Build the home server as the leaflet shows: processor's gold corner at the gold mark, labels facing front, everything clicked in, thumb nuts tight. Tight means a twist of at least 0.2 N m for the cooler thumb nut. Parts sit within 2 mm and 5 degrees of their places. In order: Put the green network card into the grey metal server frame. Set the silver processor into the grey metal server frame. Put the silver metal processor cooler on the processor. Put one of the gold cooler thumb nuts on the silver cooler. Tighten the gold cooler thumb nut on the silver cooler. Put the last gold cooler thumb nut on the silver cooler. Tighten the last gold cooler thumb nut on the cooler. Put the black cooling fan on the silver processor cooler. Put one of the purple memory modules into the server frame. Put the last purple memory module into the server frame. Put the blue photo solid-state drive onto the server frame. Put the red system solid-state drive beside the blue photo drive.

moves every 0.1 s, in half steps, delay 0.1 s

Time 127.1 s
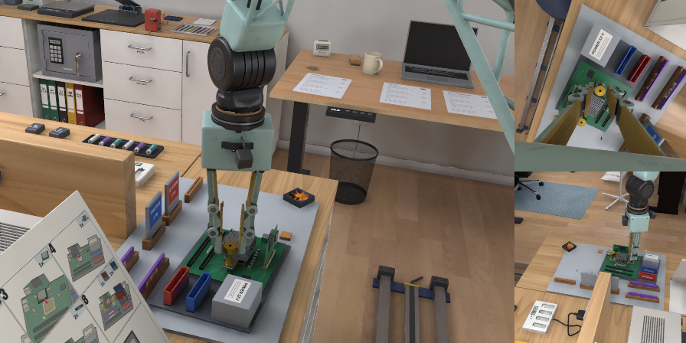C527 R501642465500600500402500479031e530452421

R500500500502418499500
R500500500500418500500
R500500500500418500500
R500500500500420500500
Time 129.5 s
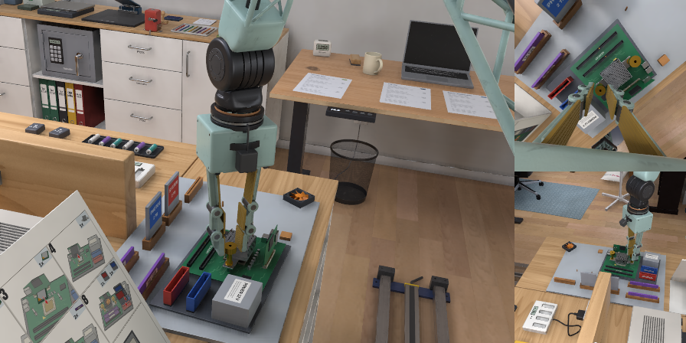C527 R501642465500600500592500539031e529452421

hold
hold
hold
hold
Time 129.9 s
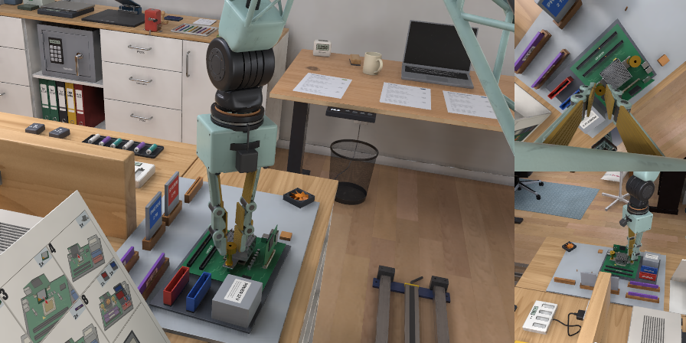C527 R501642465500600500592500540023e529452421

hold
R500500500501534502500
R500500500501568502500
R500500500500584500500
R500500500498582501500
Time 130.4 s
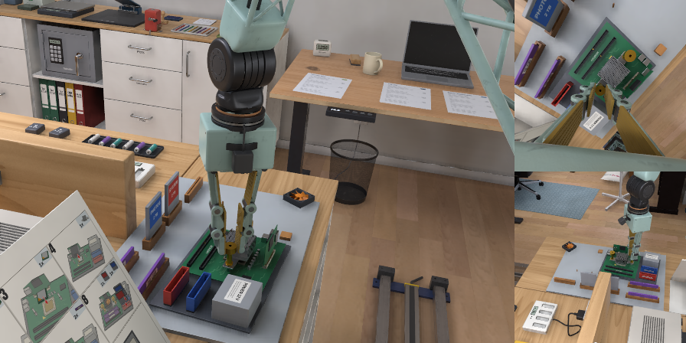C527 R501642465500600501600500509023e529452421

R500500500498582501500
R500500500500582500500
R500500500500582500500
R500500500500582500500
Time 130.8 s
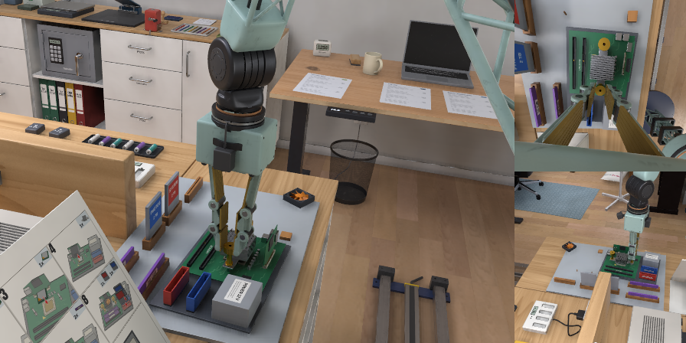C527 R501642465500600500587500450023e530452421

R500500500500582500500
R500500500500582500500
R500500500500582500500
R500500500500582500500
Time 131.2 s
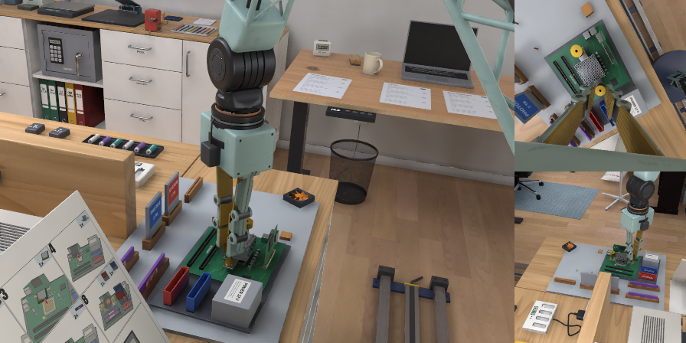C527 R501643465500600500543500410023e529452421

R500500500500582500500
R500500500500582500500
R500500500500582500500
R500500500500582500500
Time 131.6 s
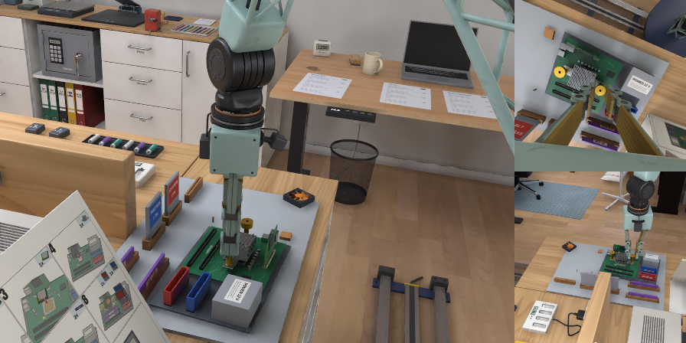C527 R501643465500600500483500401023e529452421

R502500499500582500500
R502500499500582500500
R500500500500582500500
R500500500500582500500
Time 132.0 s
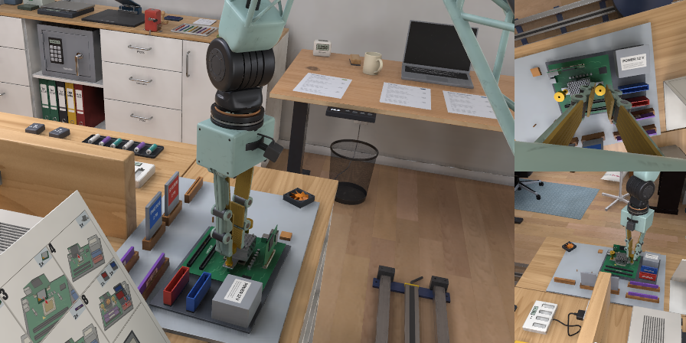C527 R501643466500600500430500429023e529453421

R500500500500584500500
R500500500500582500500
R500500500500582500500
R500500500500582500500
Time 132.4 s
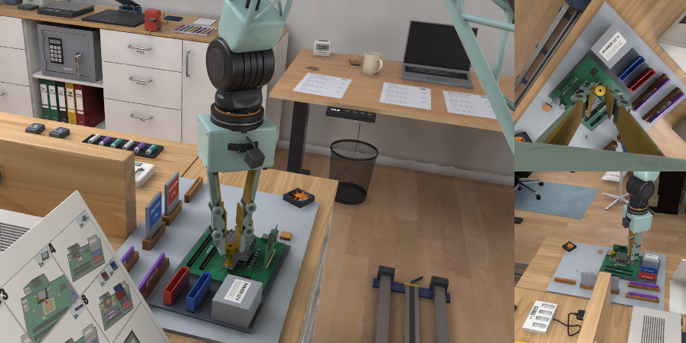C527 R501643466500600500402500482023e529453421

R500500500501582502500
R500500500501582502500
R500500500500582500500
R499500498498582501500
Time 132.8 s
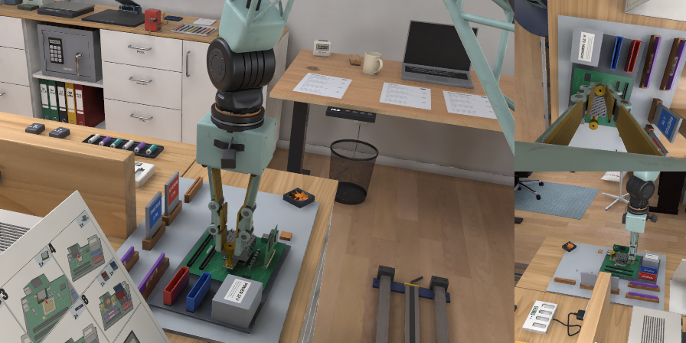C527 R501643466500600500409500541023e529453421

R499500498498582501500
R500500500500582500500
R500500500500584500500
R500500500500584500500
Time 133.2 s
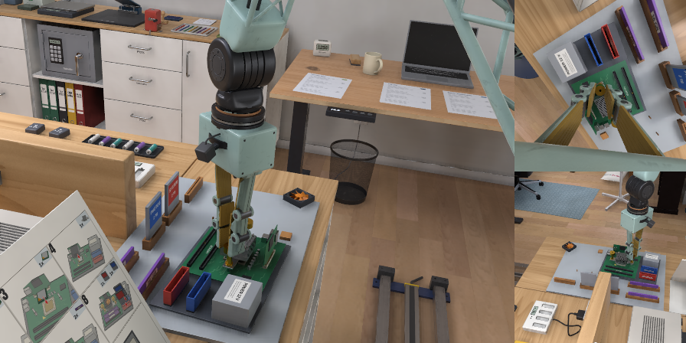C527 R501643466500600500449500586023e529453421

R500500500501582502500
R499500498500582500500
R500500500500582500500
R500500500500582500500
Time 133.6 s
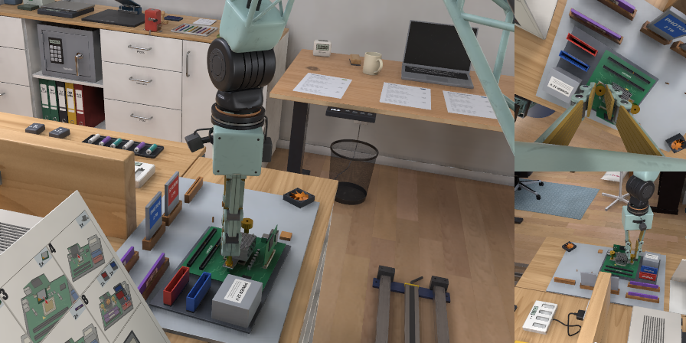C527 R501643465500600500508500600023e529453421

R500500500501582502500
R500500500500582500500
R500500500500576500500
R500500500500548500500
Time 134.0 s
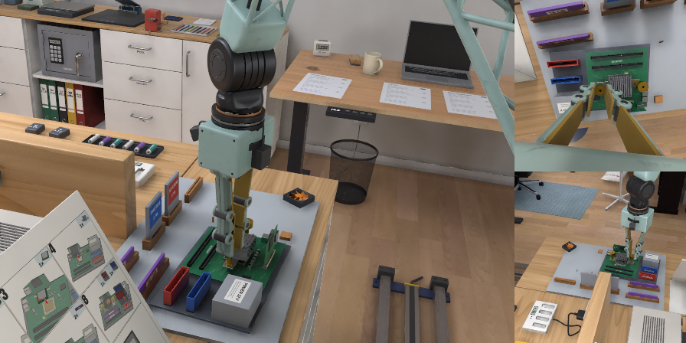C527 R501643465500600500563500578023e529453421

hold
R500500500500502500500
hold
hold
R500500500500500500510
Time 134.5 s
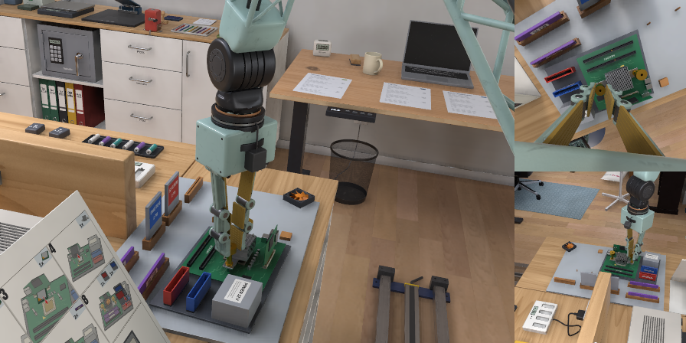C527 R501643465500600500573500568023e529453421

R500500500500500500507
hold
hold
R500500500500494500500
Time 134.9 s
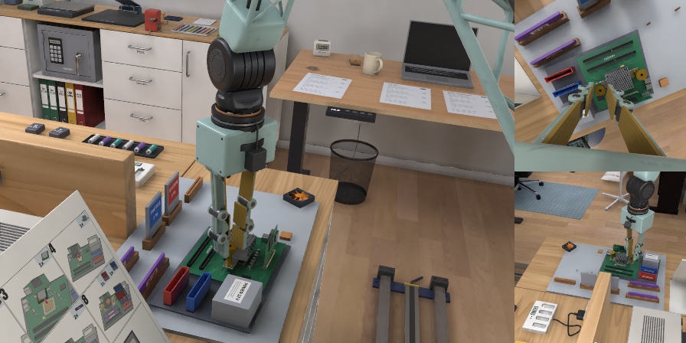C527 R501643465500600500573500568031e529453421

R500500500500466500500
R500500500500436500500
R500500500500420500500
R500500500500418500500
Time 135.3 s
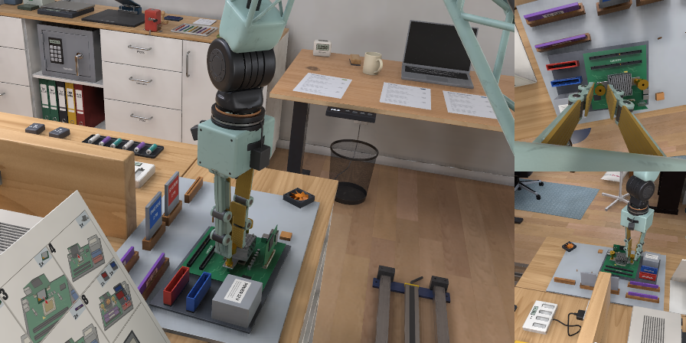C527 R501643465500600500542500591031e529453421

R500500500500418500500
R500500500500418500500
R500500500500416500500
R500500500500418500500
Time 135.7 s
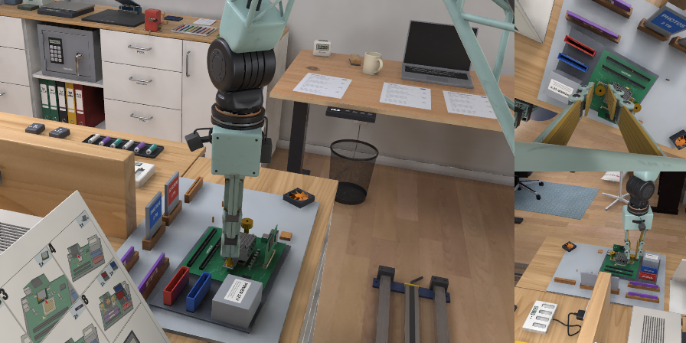C527 R501643465500600500482500598031e529452421

R500500500500418500500
R500500500500418500500
R500500500500418500500
R500500500500418500500
